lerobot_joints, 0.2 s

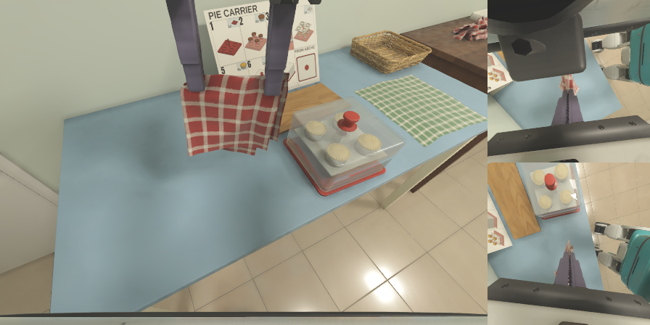R joints 123 17 -95 83 -59 98 156, 435 -45 1121, 0 1 -100, -100 -2 0, 3. L joints 137 17 -114 85 -45 90 149, 434 71 1129, 0 1 -100, -100 -3 0, 2. Torso joints 336. Base. Head 0 52. Camera 145 -1 1297, 62 0 -79, 0 -100 0
{"right_j1.pos": 123.1, "right_j2.pos": 16.7, "right_j3.pos": -94.7, "right_j4.pos": 82.9, "right_j5.pos": -59.2, "right_j6.pos": 98.4, "right_j7.pos": 155.9, "right_grip.pos": 2, "left_j1.pos": 137.4, "left_j2.pos": 17.2, "left_j3.pos": -114.0, "left_j4.pos": 84.6, "left_j5.pos": -45.1, "left_j6.pos": 89.7, "left_j7.pos": 148.8, "left_grip.pos": 2, "t1.pos": 335.6, "forward.pos": 0.0, "left.pos": 0.0, "turn_left.pos": 0.0, "pan.pos": -0.1, "tilt.pos": 52.0}

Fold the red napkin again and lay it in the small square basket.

{"right_j1.pos": 123.2, "right_j2.pos": 16.7, "right_j3.pos": -94.7, "right_j4.pos": 83.0, "right_j5.pos": -59.1, "right_j6.pos": 98.4, "right_j7.pos": 156.0, "right_grip.pos": 4, "left_j1.pos": 137.6, "left_j2.pos": 17.3, "left_j3.pos": -113.9, "left_j4.pos": 85.0, "left_j5.pos": -45.3, "left_j6.pos": 89.4, "left_j7.pos": 148.8, "left_grip.pos": 0, "t1.pos": 335.6, "forward.pos": -8.4, "left.pos": 0.7, "turn_left.pos": -6.9, "pan.pos": -0.2, "tilt.pos": 52.0}
